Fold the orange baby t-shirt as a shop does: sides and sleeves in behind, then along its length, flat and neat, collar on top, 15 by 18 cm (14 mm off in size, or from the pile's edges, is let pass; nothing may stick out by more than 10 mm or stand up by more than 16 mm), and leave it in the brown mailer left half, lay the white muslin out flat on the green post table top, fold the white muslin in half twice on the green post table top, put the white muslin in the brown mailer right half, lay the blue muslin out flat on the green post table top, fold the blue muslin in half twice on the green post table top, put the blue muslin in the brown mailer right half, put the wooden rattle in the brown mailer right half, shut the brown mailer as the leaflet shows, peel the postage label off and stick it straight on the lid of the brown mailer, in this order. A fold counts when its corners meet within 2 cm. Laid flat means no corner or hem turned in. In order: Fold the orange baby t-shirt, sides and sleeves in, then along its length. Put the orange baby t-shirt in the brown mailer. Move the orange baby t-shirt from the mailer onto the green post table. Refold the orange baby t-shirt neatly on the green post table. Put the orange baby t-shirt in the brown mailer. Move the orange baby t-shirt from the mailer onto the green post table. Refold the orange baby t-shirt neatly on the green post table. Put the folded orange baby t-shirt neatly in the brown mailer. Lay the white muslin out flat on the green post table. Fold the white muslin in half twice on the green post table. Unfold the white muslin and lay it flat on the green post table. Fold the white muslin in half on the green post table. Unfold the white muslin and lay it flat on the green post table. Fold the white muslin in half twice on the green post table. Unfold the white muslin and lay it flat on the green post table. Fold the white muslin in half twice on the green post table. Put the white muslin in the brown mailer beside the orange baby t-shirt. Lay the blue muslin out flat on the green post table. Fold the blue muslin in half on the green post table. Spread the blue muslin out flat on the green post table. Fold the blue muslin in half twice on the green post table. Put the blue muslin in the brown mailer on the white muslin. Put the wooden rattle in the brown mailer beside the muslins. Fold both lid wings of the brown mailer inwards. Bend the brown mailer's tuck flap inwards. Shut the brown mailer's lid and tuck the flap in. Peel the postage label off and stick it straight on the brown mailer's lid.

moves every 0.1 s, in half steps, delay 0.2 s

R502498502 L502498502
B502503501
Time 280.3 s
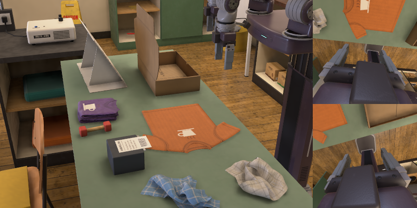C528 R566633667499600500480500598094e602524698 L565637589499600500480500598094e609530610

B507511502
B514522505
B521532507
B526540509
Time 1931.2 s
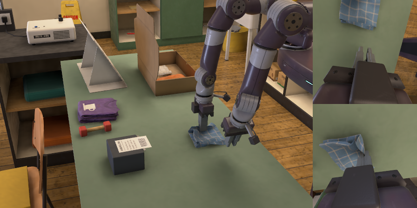C528 R547704577499600501476499597003e569580585 L566693538490592539597501524004e594576518

Re502502500 L501522536e489522527
L501514528e490516520
L501506514
hold
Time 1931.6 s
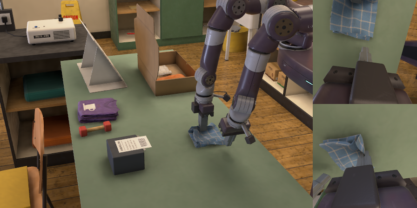C528 R547704577499600501476499597003e569581585 L566699547490592538597501523000e592581525

hold
hold
hold
R501498504 L505500503500496502510
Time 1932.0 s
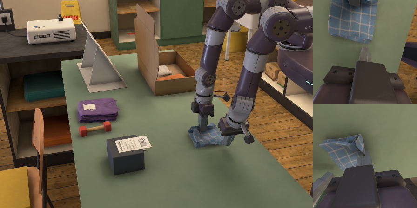C528 R547704577499600501476499597003e569581585 L566700548490592538597501523000e592581525

R501498508 L509500504502492502516
R500500510 L512500508502488502500
R498500513e495504505 L512502510502484502513e523506506
R499498514e489500508 L514502510504482501500e534508506
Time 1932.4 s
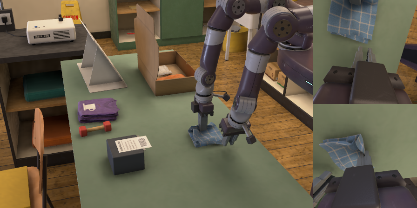C528 R547704578499600500476499597003e569581586 L567700549486591539596502529016e594581525

R499500516 L516502511505480503513
R497500517 L516502511503480504500
R497500517e495502507 L516502511502480502514e536510509
R497498515e495502505 L516502511504480501500e542510506
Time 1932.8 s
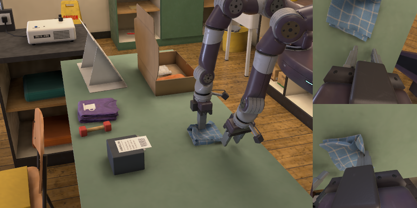C528 R546704582500600500476499597003e567580589 L570701552479590539590502543042e601583527

R497498517e494500513 L516502511505480503513e540510507
R499500516e497502515 L516502511505480503500e519506505
R499500516 L516502509505480503510
R497500515 L514502510502480502500
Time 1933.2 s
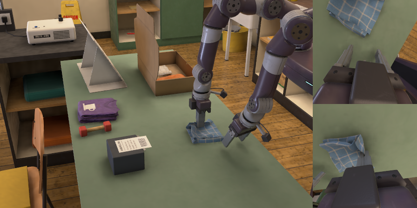C528 R545704585499600500476500597003e566580591 L573702554472588538582502557069e609585529

R498500513e495502505 L514502510502484502506e532508508
R500500510e495500507 L514502508502488502500e524506508
R500500508e497502507 L509500504502490502500e507502507
hold
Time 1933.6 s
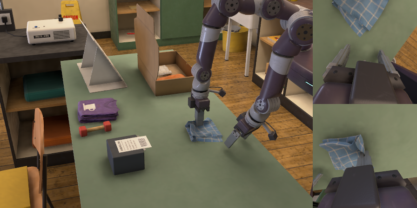C528 R545704588499600500476499597003e566580593 L576702556466587536574502567085e615586531

R502498502
hold
hold
hold
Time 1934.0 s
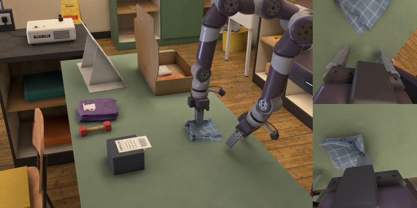C528 R544704589499600501476499597003e566580594 L576702556465587536573502569085e615586532

hold
R502500500
R502500498
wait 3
R503496495
R504492489
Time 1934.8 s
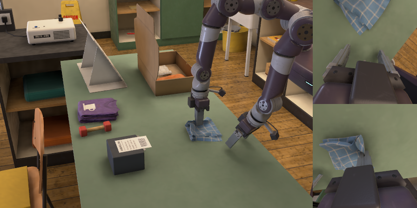C528 R544704589499600501476499597003e566580594 L576702556465587536573502568085e615586532

R507488484
R508484480
R508480476
R508478476
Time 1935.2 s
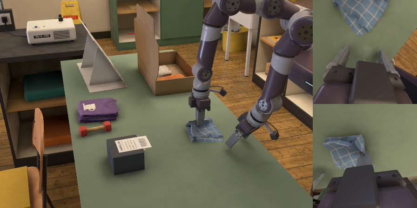C528 R546702585499600501476499597003e567578591 L576702556465587536573502568085e615586532

R508476478
R506472480
R505472483
R505470483
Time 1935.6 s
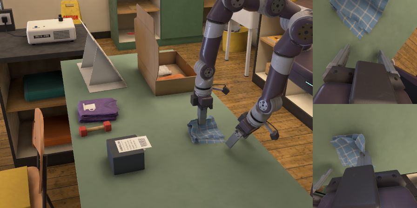C528 R547697580499600501476499597003e570574588 L576702556465587536573502568085e615586532

R505470485
R506470487
R506470487
R504468487
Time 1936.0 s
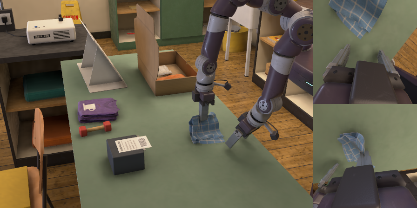C528 R548690577499600501476499597003e573568586 L576702556465587536573502568085e615586532

R504468489
R504466491
R505466493
R503468495
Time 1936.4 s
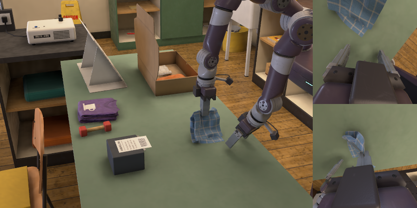C528 R548683575499600500476499597003e576563586 L576702556465587536573502568085e615586532

R503468495
R504466497
R502468498
R502474500
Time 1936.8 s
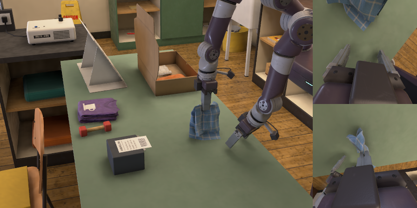C528 R548676574499600500476499597003e579557586 L576702556465587536573502568085e615586532

R502478500
R502482500
hold
R502496500
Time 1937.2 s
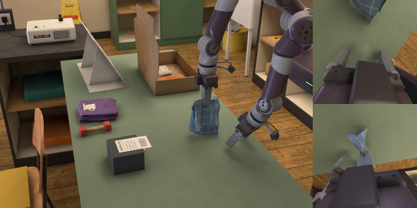C528 R549671573499600500476499597003e581554587 L576702556465587536573502568085e615586532

hold
hold
hold
hold
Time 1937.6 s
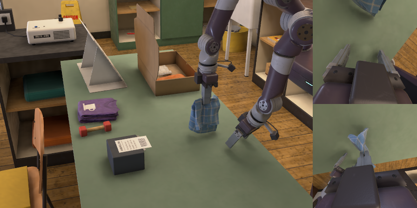C528 R549671573499600500476499597003e582554587 L576702556465587536573502568085e615586532

hold
hold
hold
hold
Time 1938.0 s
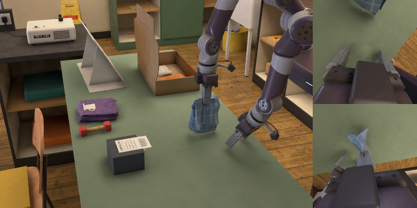C528 R549671573499600501476499597003e582554587 L576702556465587536573502568085e615586532

hold
hold
hold
hold
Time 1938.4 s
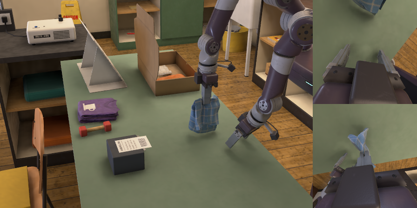C528 R549671573499600500476499597003e582554587 L576702556465587536573502568085e615586532

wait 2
R502500498
R501504496
R503506493
R503506493
R504508491
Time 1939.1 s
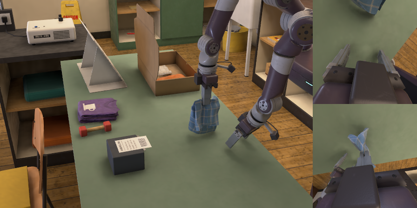C528 R549672572499600501476499597003e581555587 L576702556465587536573502569085e615586532

R504510489
R504510487
R506508487
R504508491
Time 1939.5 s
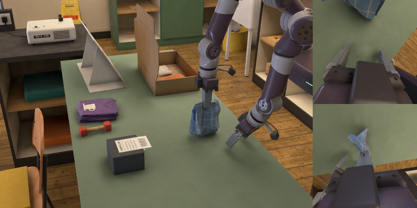C528 R549675570500600501476499597003e581557585 L576702556465587536573502569085e615586532

R504512497
R502514500
R502514502
R501512504
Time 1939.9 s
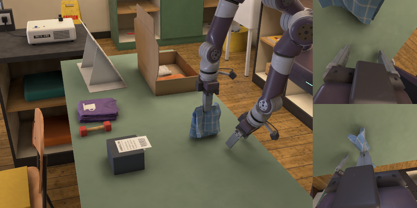C528 R549677569500600501476499597003e580559583 L576702556465587536573502568085e615586532

R501512504
R501510506
R500508508
R499506506
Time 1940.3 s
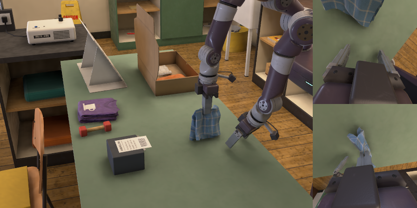C528 R549680570500600501476499597003e578561583 L576702556465587536573502569085e615586532

R501506504
hold
R502498502
hold
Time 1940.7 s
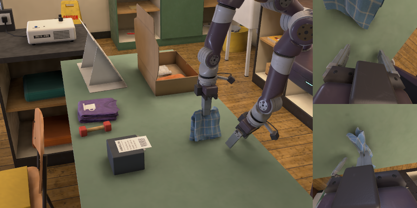C528 R549682571499600500476499597003e577562584 L576702556465587536573502568085e615586532

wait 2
R501502504
R500506508
R499510514
R499512516
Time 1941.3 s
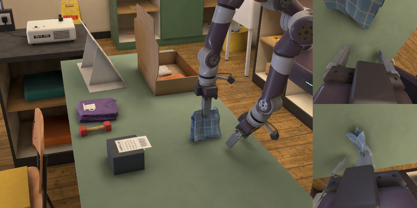C528 R549683572499600500476499597003e577563584 L576702556465587536573502568085e615586532

R497514519
R498516521
R498518521
R497518519
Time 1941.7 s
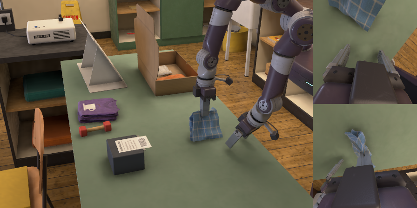C528 R548686576500600500476499597003e574565586 L576702556465587536573502568085e615586532

R497518519
R497518519
R495518519
R495518519
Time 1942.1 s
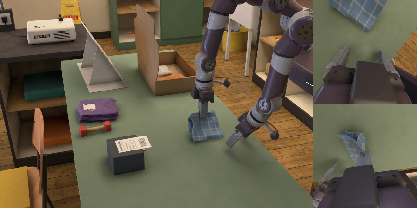C528 R547691580500600500476499597003e572569589 L576702556465587536573502569085e615586532

R497518519
R497518519
R498518521
R498518521
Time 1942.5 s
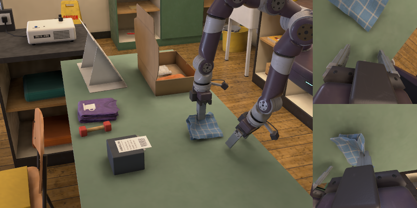C528 R545695585500600500476499597003e569573591 L576702556465587536573502568085e615586532

R498518521
R497516519
R495516519
R496516521
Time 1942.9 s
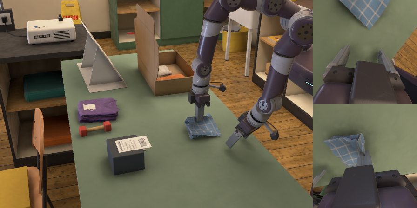C528 R544700589500600500476499597003e567576594 L576702556465587536573502568085e615586532

R496512521
R497508519
R499506514
R498504513
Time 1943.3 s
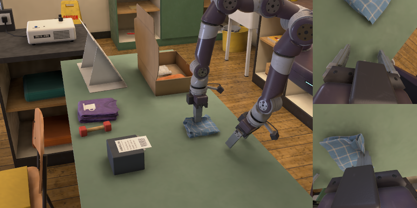C528 R543703594500600500476499597003e565579598 L576702556465587536573502568085e615586532

hold
hold
hold
hold
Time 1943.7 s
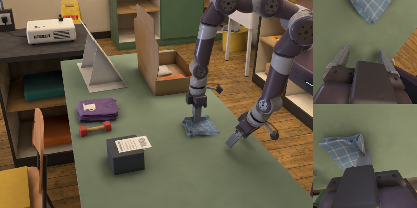C528 R543704595499600501476499597003e565580599 L576702556465587536573502568085e615586532

R502500502500500500507
R501502506500500500516
R500500508
R500498508500500500509
R500498508
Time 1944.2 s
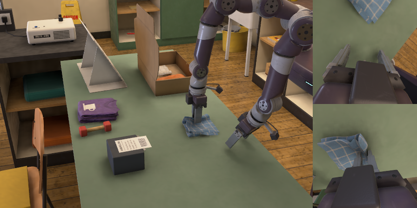C528 R543704596500600501476499597019e564581600 L576702556465587536573502568085e615586532

R500498510500500500510
R500498510
R500498510500500500509
R500498510
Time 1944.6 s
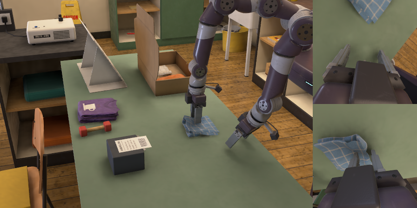C528 R542704598500600500476500597038e564581602 L576702556465587536573502568085e615586532

R500496508
R501492504
R502486502
R504478499
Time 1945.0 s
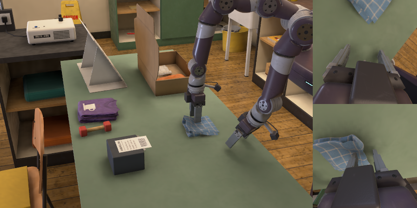C528 R542704600500600500476500597047e564580603 L576702556465587536573502568085e615586532

R506474499
R506470499
R510470498
R509470496
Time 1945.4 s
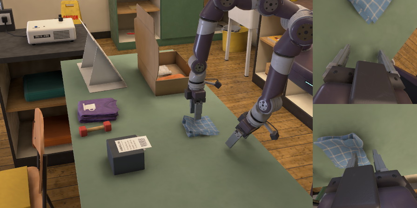C528 R542699601500600500476500597047e566575603 L576702556465587536573502568085e615586532

R511474496
R509478496
R506484497
R504492499
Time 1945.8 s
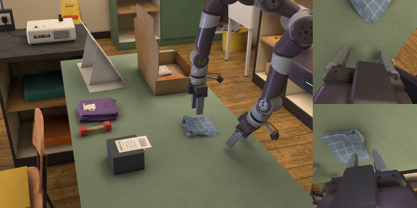C528 R544693600500600500476499597047e568570603 L576702556465587536573502568085e615586532

hold
R502498500
hold
hold
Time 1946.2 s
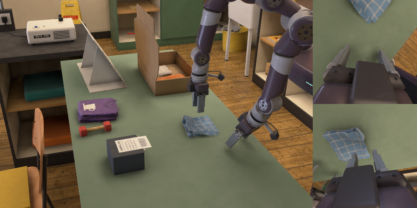C528 R545692600500600500476500597047e568569603 L576702556465587536573502568085e615586532

hold
R499498494500500502503
R495498487500500502506
R492498479
R487500476500500500504
R487500472
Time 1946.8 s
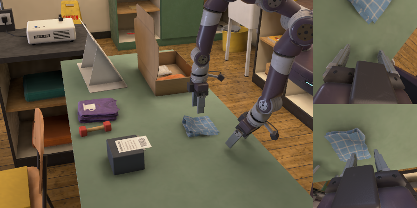C528 R544692598499600501476499597053e568570601 L576702556465587536573502568085e615586532

R486500468500500500504
R484500468
R484500470498500500505
R487500472
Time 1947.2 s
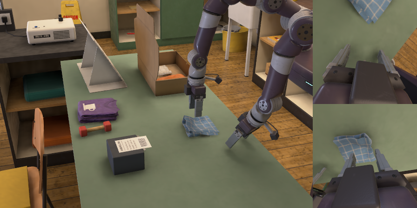C528 R540692591500600501476499597061e568572596 L576702556465587536573502569085e615586532

R487502472
R485506474
R483512477500500500504
R486520480
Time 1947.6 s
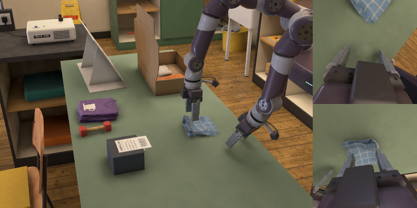C528 R536693585500600500476500597066e568575593 L576702556465587536573502569085e615586532

R492526487
R497526494
R502524498
R502520500
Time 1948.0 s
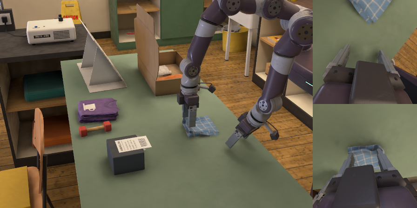C528 R533698582500600500476500597070e566581591 L576702556465587536573502569085e615586532

R502516500
hold
R502500500
hold
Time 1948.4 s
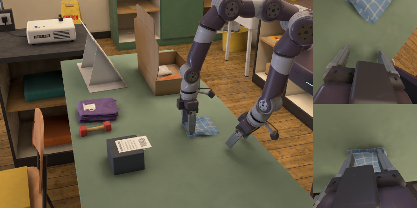C528 R533703581500600500476500597070e565584591 L576702556465587536573502569085e615586532

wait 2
R502502502
R502506502
R502508500
R502508500
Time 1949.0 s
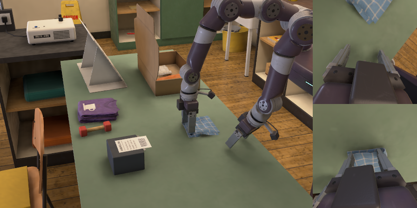C528 R533703582500600500476500597070e565585591 L576702556465587536573502568085e615586532

R502506500
R502506500
R502508502
R502508502
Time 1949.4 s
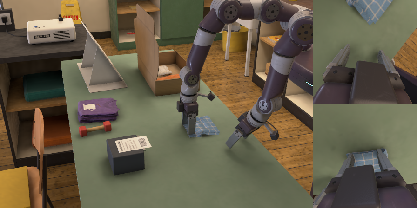C528 R533705581500600500476500597070e565587591 L576702556465587536573502568085e615586532

R502498500
hold
hold
hold
